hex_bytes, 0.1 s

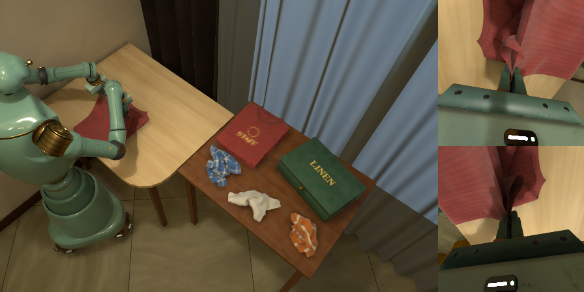R -462 1468 1131, 6 99 8, 66 -10 75, 5. L -602 1467 1253, 7 99 8, -66 11 -75, 6. Base. Camera 1615, 1 84 54, 100 -2 0

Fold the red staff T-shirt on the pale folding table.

800800800800800800F63804803805800800800F60800800800
